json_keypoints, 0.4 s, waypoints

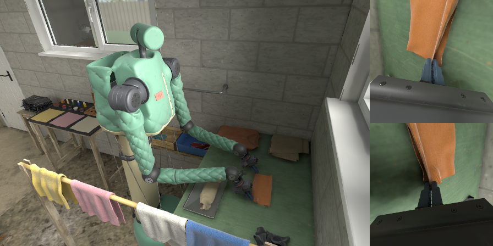R 727 -62 826, 61 1 -79, 79 0 61, 4. L 725 176 827, 62 0 -79, -79 -1 -62, 3. Base. Camera 780 -1052 1974, -36 77 -53, 92 39 -6
{"right": {"points": [653.2, -62.5, 920.8, 717.3, -61.6, 818.6, 736.5, -61.5, 833.6]}, "left": {"points": [650.8, 176.5, 921.1, 716.1, 176.1, 819.8, 733.9, 176.2, 833.8]}, "base": [0.0, 0.0, 0.000]}

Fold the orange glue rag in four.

{"right": {"points": [652.5, -62.5, 921.3, 711.2, -61.9, 814.9, 741.5, -61.7, 838.6]}, "left": {"points": [651.3, 177.1, 922.2, 709.3, 177.0, 815.4, 739.9, 177.2, 839.1]}, "base": [0.2, 0.0, 0.000]}
